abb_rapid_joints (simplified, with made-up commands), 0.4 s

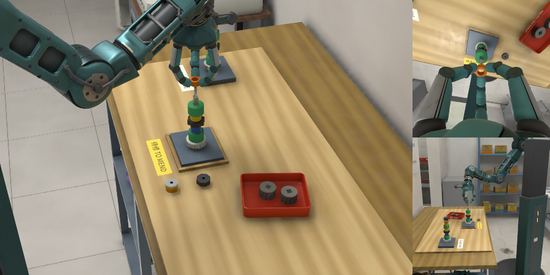R joints -83 33 81 29 -86 136, 88 518 213, 0 0 -100, 67 -74 0, 19, tips 0 -17 153, 15 9 152, -16 9 152. Torso joints 822. Base. Camera 878 -333 962, -52 59 -62, 75 67 0
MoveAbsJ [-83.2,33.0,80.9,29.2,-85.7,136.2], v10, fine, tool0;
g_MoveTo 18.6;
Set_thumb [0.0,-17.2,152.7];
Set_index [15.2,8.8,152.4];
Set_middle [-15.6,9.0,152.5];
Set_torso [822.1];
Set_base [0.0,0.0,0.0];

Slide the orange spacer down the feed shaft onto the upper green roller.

MoveAbsJ [-83.2,31.8,76.4,29.6,-80.7,133.3], v80, fine, tool0;
g_MoveTo 3.6;
Set_thumb [0.0,-10.8,149.9];
Set_index [9.2,4.8,149.4];
Set_middle [-8.2,4.3,148.6];
